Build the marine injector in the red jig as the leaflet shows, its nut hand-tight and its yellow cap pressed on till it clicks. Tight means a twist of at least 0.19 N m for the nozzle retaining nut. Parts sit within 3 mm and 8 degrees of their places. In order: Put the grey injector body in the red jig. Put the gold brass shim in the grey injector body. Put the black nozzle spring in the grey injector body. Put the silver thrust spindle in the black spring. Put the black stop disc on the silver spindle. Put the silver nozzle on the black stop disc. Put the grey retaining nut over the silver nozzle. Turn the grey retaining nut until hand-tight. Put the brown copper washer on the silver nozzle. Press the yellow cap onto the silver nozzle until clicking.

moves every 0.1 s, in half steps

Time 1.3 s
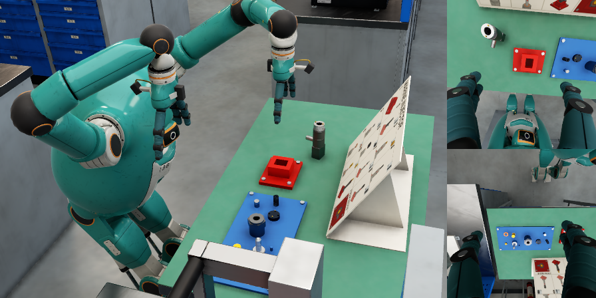C534 R457659511500600500530500596126t500425646i512574647m488574647e390628490 L528679573500600500470500405126t500575645i512426647m488426647e505635643

hold
R498492501e492488508 L498492501
R496476502499500498500e480462524 L496474502499500498500e504496500
R493458503e470436537 L496454500e504490498
R493448503499500498500e470422546 L496444502499500498500e495476493
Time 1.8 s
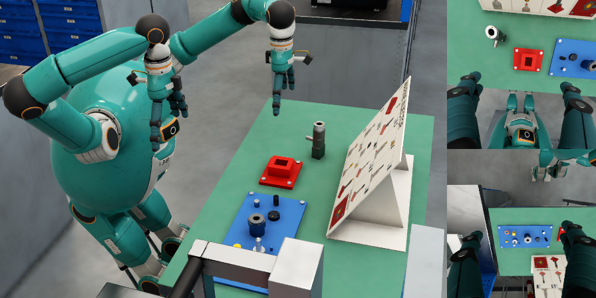C534 R456652512501600500529500596126t500425646i512574647m488574647e386620494 L527671573501600500470500405126t500575645i512426647m488426647e506633642

R494444501499500498500e473420549 L496440502499500498500e488468492
R496450500499500498500e479428542 L498450501499500498500e484468494
R498456501e485436531 L498458501e479468492
R502462499e492444517 L500464500e475470487
R505470498e500450509 L504474498501500502500e470476481
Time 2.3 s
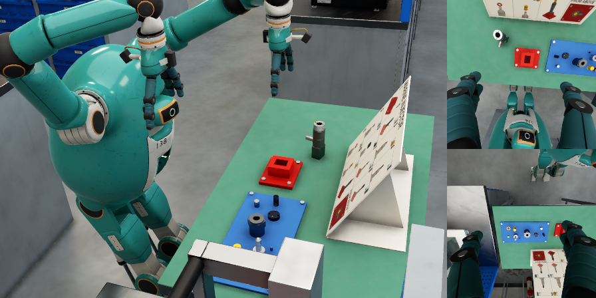C534 R455639512502600499529500596126t500425646i512574647m488574647e381601504 L526657574503600499470500405126t500575645i512426647m488426647e500624640

R509486496501500502500e506458508 L507492497502500504500e468488477
R511504495502500505500e514480502 L509514496502500504500e486506482
R509510496e512500497
L504510500501500502500
hold
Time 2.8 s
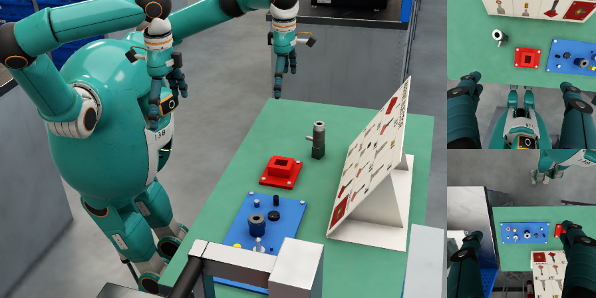C534 R457640511499600501529500596126t500425646i512574647m488574647e384596505 L528659573499600501470500405126t500575645i512426647m488426647e497624636

hold
B501501500
B507506497
B517514494
B525521491
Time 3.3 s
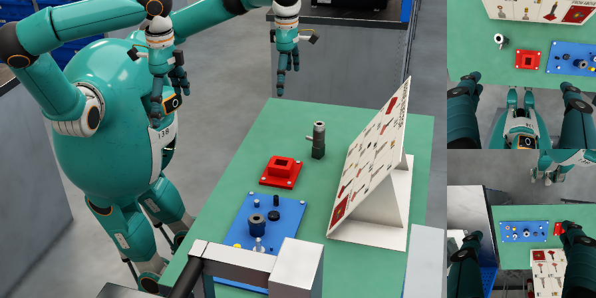C534 R460639512500600501531499595126t500425646i512574647m488574647e387596507 L532658574500600501469501405126t500575645i512426647m488426647e501623637

L511502504 B529524490
B528523490
B520517492
B509508496
hold
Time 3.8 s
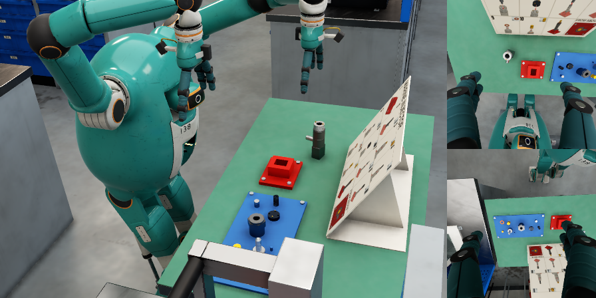C534 R473639517499600500533500594126t500425646i512574647m488574647e398596513 L546659576499600500466500406126t500575645i512426647m488426647e517624640

hold
hold
R504500500
hold
hold
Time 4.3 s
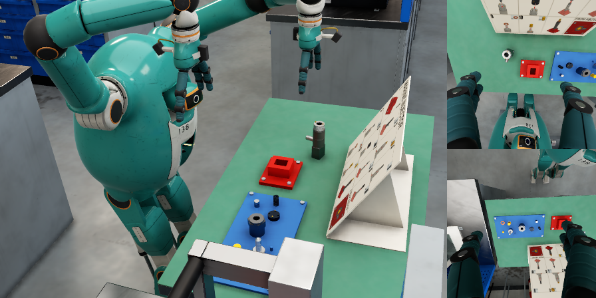C534 R472639517499600501533500594126t500425646i512574647m488574647e398596513 L545659576500600500466500406126t500575645i512426647m488426647e516624640

hold
hold
hold
hold
hold
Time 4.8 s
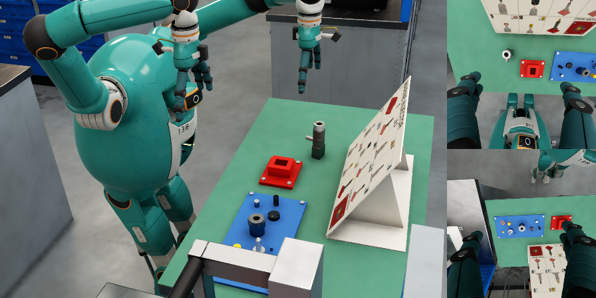C534 R471639516500600501533500594126t500425646i512574647m488574647e398596513 L545658576500600500466500406126t500575645i512426647m488426647e516623640

hold
hold
hold
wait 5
R499500498
R497498493
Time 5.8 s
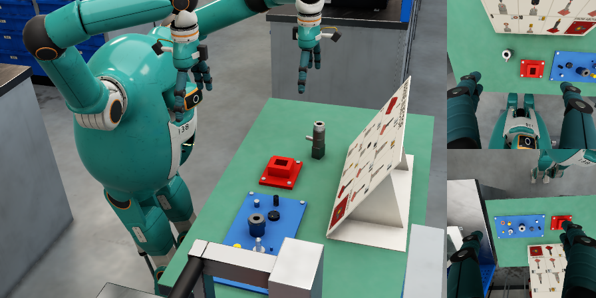C534 R471639516500600501533500594126t500425646i512574647m488574647e398596513 L545658576500600500466500406126t500575645i512426647m488426647e516623640

R493498484500498496500
R491496474499498494500e481508491
R485496465501496493500e476508491
R481498456501496493500e472514486
R477500449500494491500e467520480
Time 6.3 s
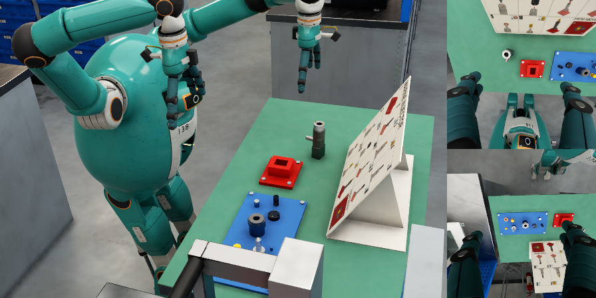C534 R467638507506600501530497595126t500425646i512574647m488574647e392599510 L545658576500600500466500406126t500575645i512426647m488426647e516623640

R475504443500492491500e465524476
R473508440502490490500e464528472
R474516437502488490500e465534470
R476524436502486490500e468542468
R477534438502484490500e471546465
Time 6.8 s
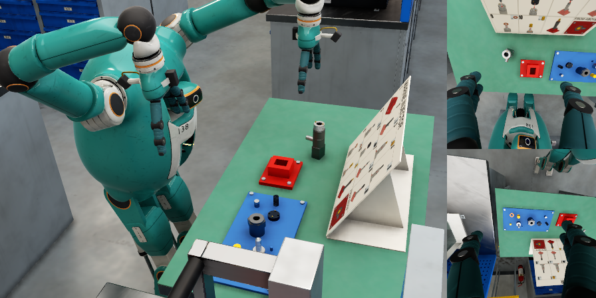C534 R460642489516599505519492598126t500425646i512574647m488574647e383608502 L545659576500600500466500406126t500575645i512426647m488426647e516623640

R482542440503480492500e477550462
R489546446503476492500e485552461
R497558453502472495500e496554460
R507562462502468495500e505554461
R518566470500464496500e514552461
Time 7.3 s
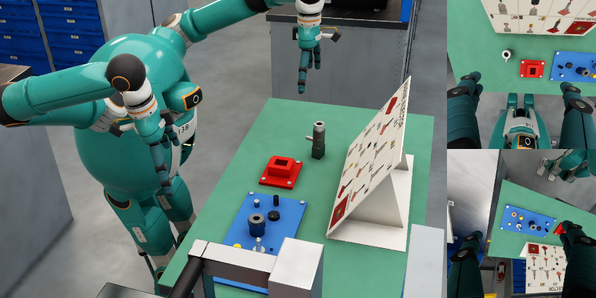C534 R459657476521597513492488599126t500425646i512574647m488574647e380623491 L545658576500600500466500406126t500575645i512426647m488426647e516623640

R526566480498462496500e524552461
R533566490497460499500e532548464
R540564497496456500500
R545558504496454500500
R549552511494456501500e551526477
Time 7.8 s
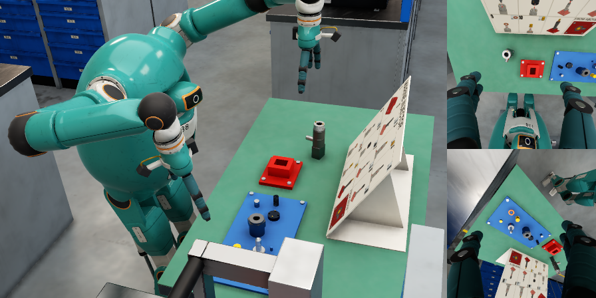C534 R470675474515597519453491588126t500425646i512574647m488574647e389636481 L545658576500600500466500406126t500575645i512426647m488426647e516623640

R548544516490456502500e554516483
R553540520487450501500e560512487
R548536520488454503500e558506488
R542528521486460504500e552500494
R539516518486462502500e546492500
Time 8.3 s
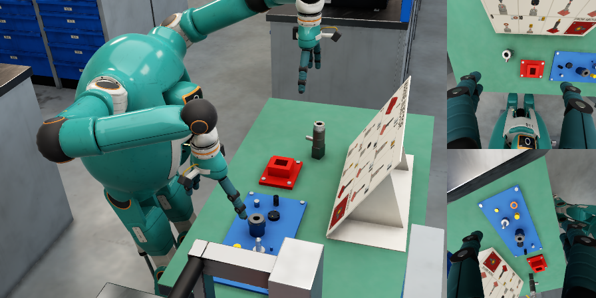C534 R482684479506599512421497561126t500425646i512574647m488574647e404638478 L545658576500600500466500406126t500575645i512426647m488426647e516623640

R534514518488464503500e542492501
R531510515488470503500e540494502
R525508511488474503500e532492503
R519504509490478502500e528488505
R514502507493484503500e519490505
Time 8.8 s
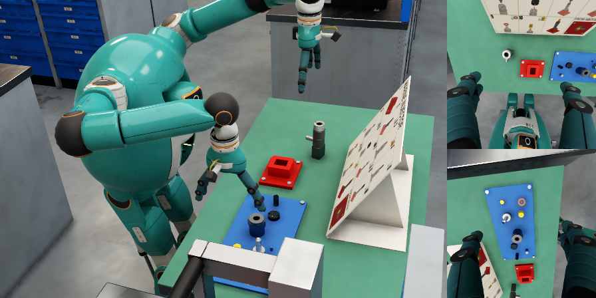C534 R489687483501600502408500539126t500425646i512574647m488574647e414636479 L545658576500600500466500406126t500575645i512426647m488426647e516623640

R509502505495488502500e514496502
R506500504496492500500e510496502
R503500501
R500500500500500500500
hold
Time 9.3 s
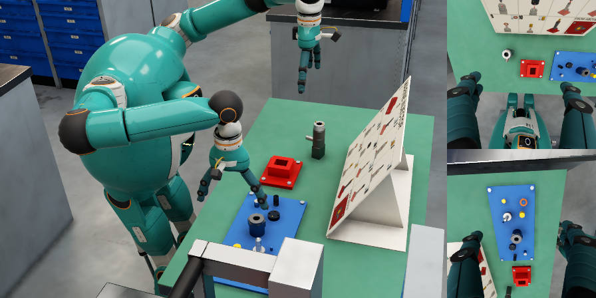C534 R490687483500600500406500534126t500425646i512574647m488574647e416635479 L545658576500600500466500406126t500575645i512426647m488426647e516623640

hold
Rt500502500i500498500m500498500 L502510505500496500500t500497500i500503500m500503500
R502498499t500511500i500489500m500489500 L507524510500488500500t500489500i500511500m500511500
Rt500512500i500488500m500488500 L511542519500466500500t500488500i500512500m500512500
Rt500511500i500489500m500489500 L515552524500444500500t500489500i500511500m500511500
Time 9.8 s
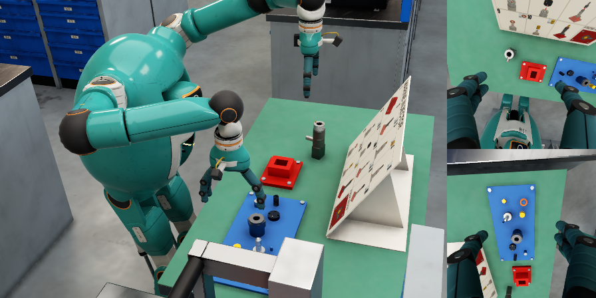C534 R490687483500600500406500534110t500436646i512563647m488563647e417635479 L546665579500600500484500401110t500564646i512437647m488437647e519625644

R500500500t500508499i500490499m500490499 L515554524500430500500t500492500i500511500m500511500
Rt500506500i500489500m500489500 L514552522500422500500t500494500i500511500m500511500
Rt500505500i500489500m500489500 L512552523498420501500t500495500i500511500m500511500
Rt500506500i500488500m500488500 L513556525498424501500t500494500i500511500m500511500
Rt500507500i500489496m500489496 L515552524500442500500t500493500i500511500m500511500
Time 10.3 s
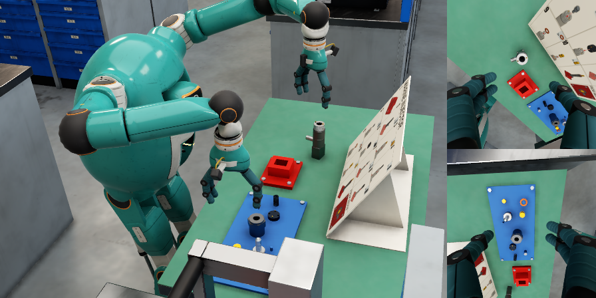C534 R490687483500600500406500534085t500445646i512547647m488547647e416635479 L550680585500600500552500415085t500555646i512453647m488453647e523631654

Rt500508500i500489491m500489491 L513546520500464500500t500492500i500511500m500511500
Rt500509500i500487485m500487485 L508532514500484500500t500492500i500510500m500510500
Rt500509496i500489487m500489487 L505520511t500491500i500505500m500505500
Rt500509493i500489492m500489492 L502508504t500491500i500504500m500504500
Rt500509490i500490497m500490497 L500502500500500500500t500491500
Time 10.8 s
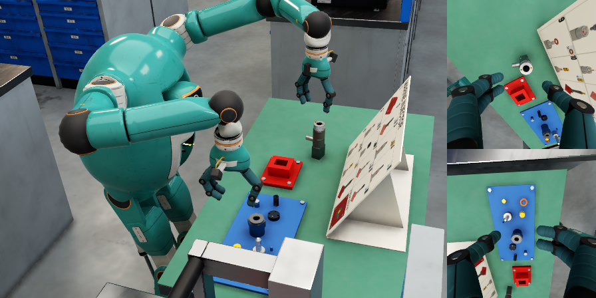C534 R490687483500600500406500534053t500459641i512529631m488529631e416635479 L552687588500600500562500421062t500542646i512463647m488463647e525634657

Rt500512487i500488500m500488500 Lt500500499i500504499m500504499
Rt500511490i500495500m500495500 Lt500492499i500509499m500509499
Rt500508494i500495500m500495500 Lt500497499i500502499m500502499
Rt500506498i500497500m500497500 Lt500488498i500505499m500505499
Rt500505500 Lt500501500i500495500m500495500
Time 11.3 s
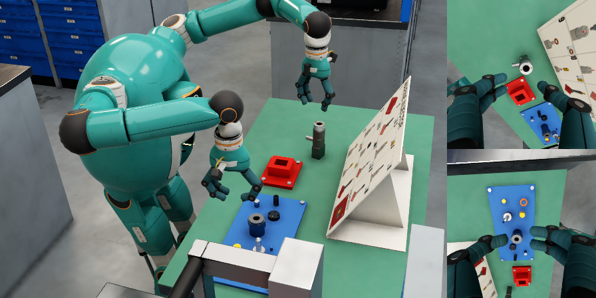C534 R490687483500600500406500534030t500473630i512519631m488519631e416635479 L552687588500600500562500421047t500533644i512469646m488469646e525634657

Rt500506500 Lt500502501
Rt500504499i500499499m500499499 Li500495501m500495501
Rt500508497i500495497m500495497 L502502499t500499500i500500501m500500501
Rt500501499i500499499m500499499 L506512499t500491499i500506500m500506500
Rt500505499i500496499m500496499 L511526500500502500500t500497500i500503500m500503500
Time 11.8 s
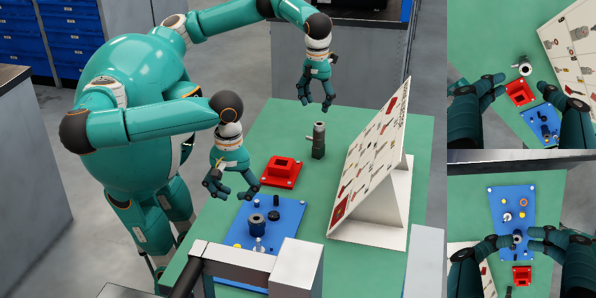C534 R490687483500600500406500534019t500480628i512516629m488516629e416635479 L553688588500600500562500421047t500532645i512467647m488467647e525635657

Rt500501502i500502502m500502502 L518542496500506500500t500492499i500506499m500506499
Rt500503500i500499500m500499500 L522554495500506500500t500502500i500499500m500499500
Rt500500501i500503501m500503501 L514562498i500499500m500499500
L504564500500502500500
L500558500
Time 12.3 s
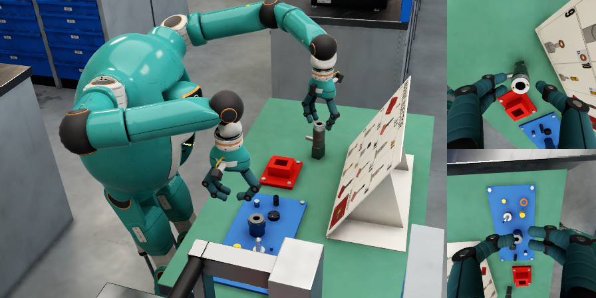C534 R490687483500600500406500534019t500481629i512517630m488517630e416635479 L556704588500600500559500419047t500533645i512468646m488468646e527643656

L500546500
L500532500
L500518500
L500508500
hold
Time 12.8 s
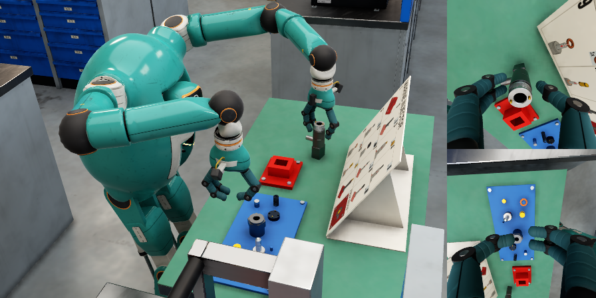C534 R490687483500600500406500534020t500481629i512518630m488518630e416635479 L556711588500600500559500419048t500533645i512468646m488468646e528647656

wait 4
L497500499t500497500i500504500m500504500
Lt500496500
Li500505500m500505500
Lt500496500i500505500m500505500
Lt500496500i500504500m500504500
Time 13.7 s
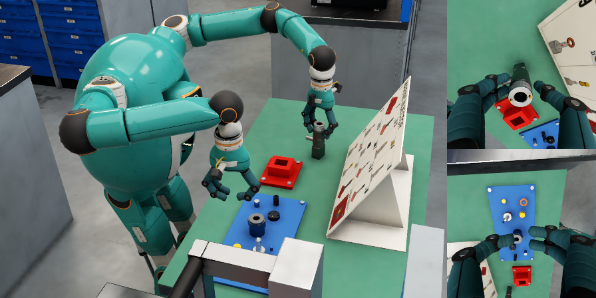C534 R490687483500600500406500534020t500481629i512518630m488518630e416635479 L556711587500600500559500419038t500528645i512473646m488473646e528647656

Lt500496500i500504500m500504500
Lt500496500i500504500m500504500
Lt500496500i500504500m500504500
Lt500496500i500504500m500501500
Lt500501500i500504500m500499500
Lt500499500i500501500m500501500
Lt500491497i500506498m500509498
Lt500481494i500513496m500515496
Lt500483494
Lt500483494i500513496m500514496
Lt500483494i500513496
Lt500482493i500514495m500515495
hold
Lt500481493
L500498500i500515495m500516495
L500492500t500480492
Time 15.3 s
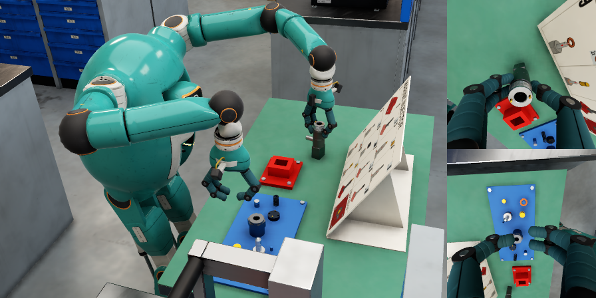C534 R490687483500600500406500534020t500481629i512518630m488518630e416635479 L556711587500600500559500419026t500522645i512480646m488478646e528647656

L500486500
L497474497500498500500t500478491i500517494m500518494
L493462494500492500500t500477490i500518493m500520493
L484460488500478500500
L475460483500464500500m500519493
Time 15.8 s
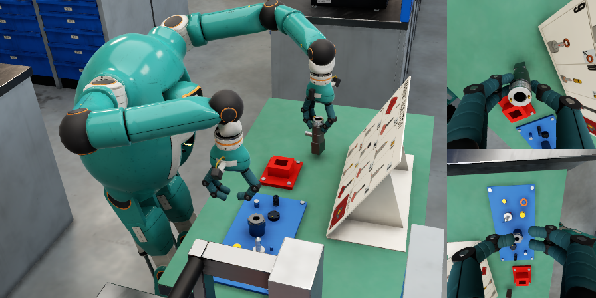C534 R490686483500600500406500534020t500481629i512518630m488518630e416635479 L554705586500600500565500424025t500522645i512480646m488478647e527643655

L474466481500456500500
L476474484500454500500
L478480486500452500500e493480490
L478482486500450500500e493480490
L480484485501450502500e493484490
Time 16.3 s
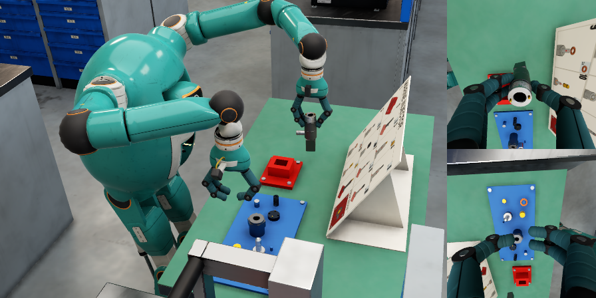C534 R490687483500600500406500534020t500481629i512518630m488518630e416635479 L548699582501600500592499460025t500522645i512480646m488478647e525638652

L481488487501452502500e495486489
L482486488500452500500e494484492
L480486489500450500500e492486492
L482484488500450500500e493486490
L481488487500450500500e493486490
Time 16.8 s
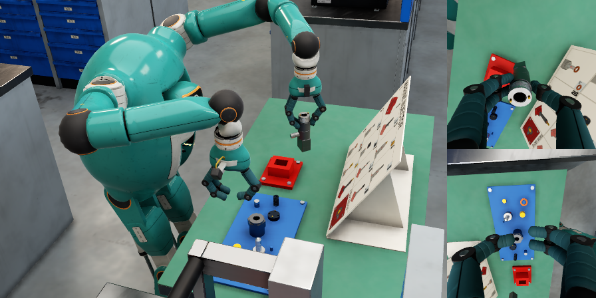C534 R490686483500600500406500534020t500481629i512518630m488518630e416635479 L543696578500600500600500506025t500522645i512480646m488478647e524634650

L481492487501450502500e493488490
L480486485498452501500e491484491
L478488486500452500500
L476490486501450502500
L476490484500450500500
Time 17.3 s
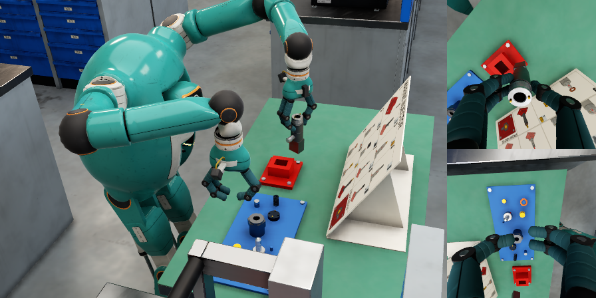C534 R490687483500600500406500534020t500481629i512518630m488518630e416635479 L537695574500600500586500552025t500522645i512480646m488478647e522631646

L474490481500452500500
L469492479500456500500
L466494478500460500500
L469498479500474500500
L473500483500488500500
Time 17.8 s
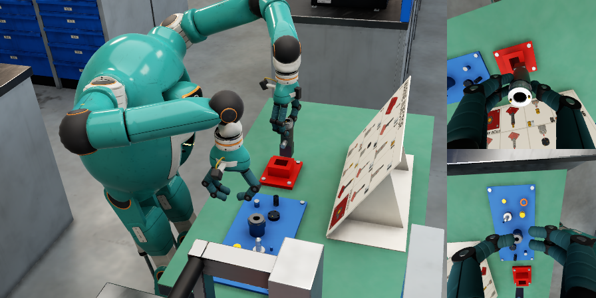C534 R490687483500600500406500534020t500481629i512518630m488518630e416635479 L529694568500600500561500580025t500522645i512480646m488478647e519628641

L482498488
L488498492498498501500
hold
hold
hold
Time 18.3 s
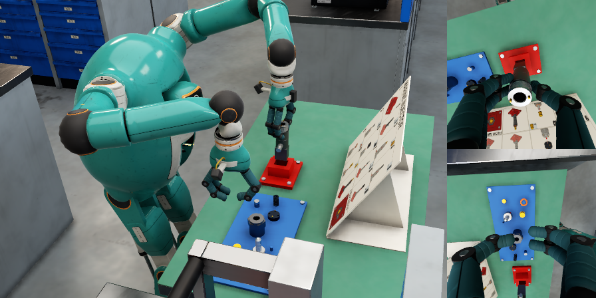C534 R490687483500600500406500534020t500481629i512518630m488518630e416635479 L526695566500600500559500581025t500522645i512480646m488478647e518628640

hold
hold
L497498503497500499500
L495504504497498497500
L493510505497496497500
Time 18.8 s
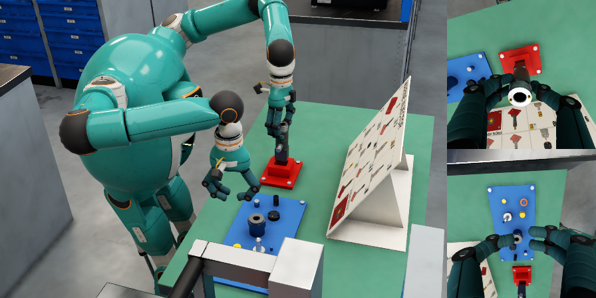C534 R490687483500600500406500534020t500481629i512518630m488518630e416635479 L526696567501600499558501581025t500522645i512480646m488478647e519628641

L495514504495496498500
L497516503
L499514503
L500514500
L500516500
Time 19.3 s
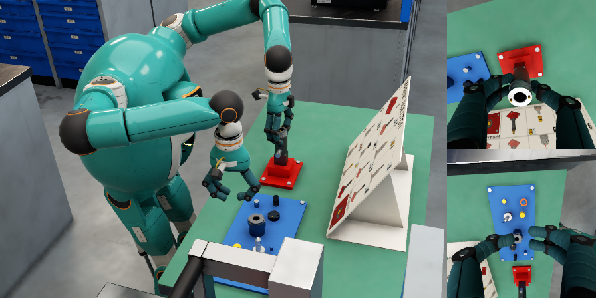C534 R490687483500600500406500534020t500481629i512518630m488518630e416635479 L525701567502600496557502582025t500522645i512480646m488478647e520630643

L500514500
L498512501
L498512501
L500512500
L500512500
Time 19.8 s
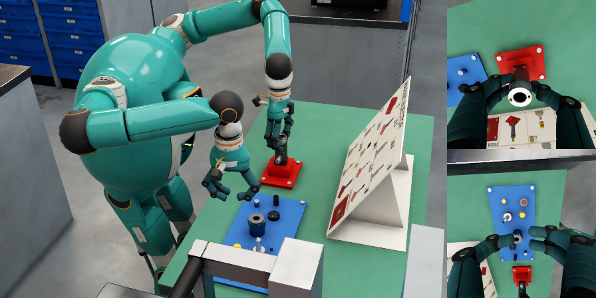C534 R490687483500600500406500534020t500481629i512518630m488518630e416635479 L525706567502600496557502582025t500522645i512480646m488478647e521633642

L501508502
hold
L501500502
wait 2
L501504502t500489496i500510497m500510497
Lt500501500i500501500m500501500
Lt500502500i500499500m500499500
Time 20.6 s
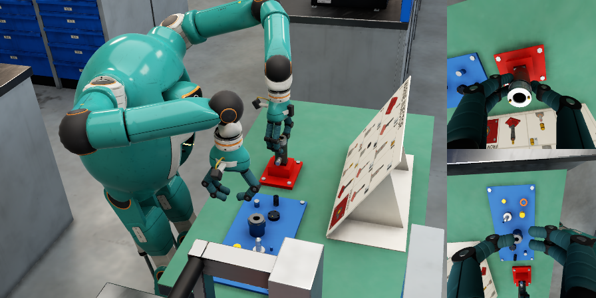C534 R490687483500600500406500534020t500481629i512518630m488518630e416635479 L525708567502600496557502582027t500522645i512479646m488477647e521633642

Lt500503500i500497500m500498500
Lt500503500i500496500m500497500
Lt500505500i500494500m500495500
Li500494500m500495500
Lt500504501i500496500
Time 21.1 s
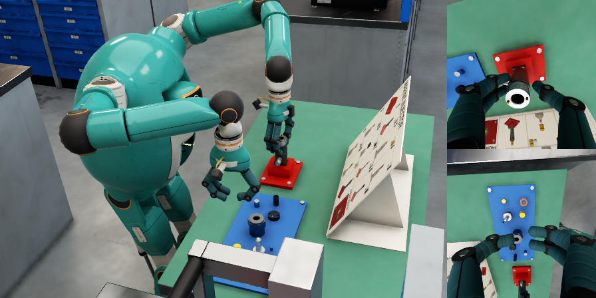C534 R490687483500600500406500534020t500481629i512518630m488518630e417635479 L525708567502600496557502582038t500528645i512472647m488471647e521633642

Lm500499500
hold
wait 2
L500488500
L500472500
L500450500
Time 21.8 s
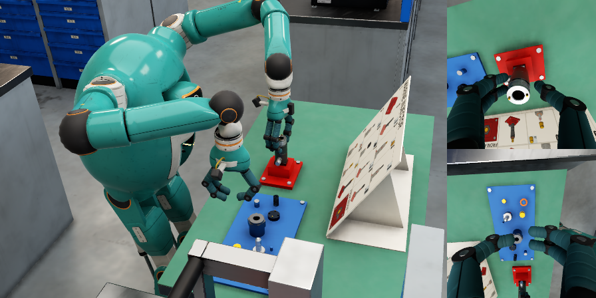C534 R490687483500600500406500534020t500481629i512518630m488518630e416635479 L525705567502600496557502582042t500530646i512471647m488470647e521632642

L499432503
L500428511
L503434527i500501500
L508438558502500499500
L512440587
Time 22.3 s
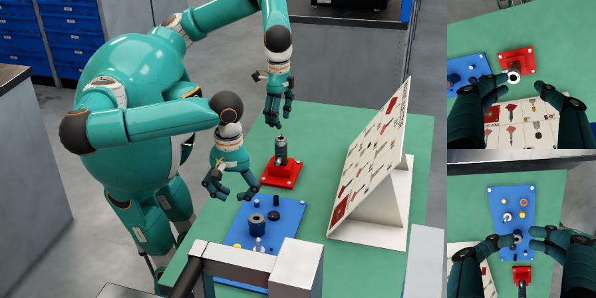C534 R490687483500600500406500534020t500481629i512518630m488518630e416635479 L526687574502600497557502582042t500530646i512471647m488470647e519623650

R503508497 L514448601503500501500
R507520490 L515456607
R513542481500502500500 L516464611503500503500
R519560474500506500500 L516468611
R523576468500508500500 L517472613503500503500e477490597
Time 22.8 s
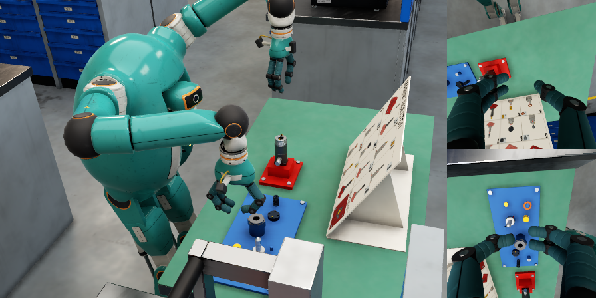C534 R493696479500600500407500537020t500481629i512518630m488518630e419638479 L530675604501600498557501582042t500530646i512471647m488470647e517618679

R527586462500510500500 L515476614e472496595
R527584462500510500500 L513482604503500501500
R524570465497508499500 L512486591503500501500
R518558472 L510494572
R515542480499502498500 L508496553
